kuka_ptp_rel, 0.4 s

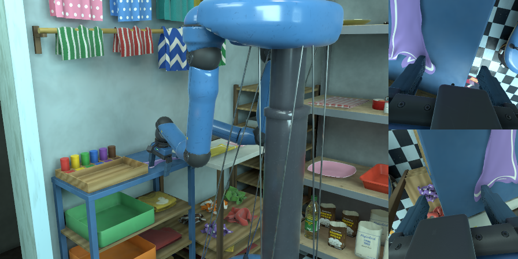R joints -22 -2 105 -7 -85 -69, 473 -88 727, 33 1 -94, 94 0 33, 94. L joints -20 3 102 -4 -93 -70, 479 85 732, 22 -1 -97, -97 -1 -22, 94. Torso joints 598. Base. Camera -752 1151 1323, 66 -71 -24, -73 -68 -1

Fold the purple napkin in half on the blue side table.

R: PTP_REL {A1 -5.37, A2 -10.42, A3 2.30, A4 -10.45, A5 21.61, A6 9.54}
R: GRIP(93.9)
L: PTP_REL {A1 -5.37, A2 -11.52, A3 5.54, A4 -8.74, A5 20.12, A6 6.59}
SET_base({forward -0.4, left 0.0, turn_left 0.01})
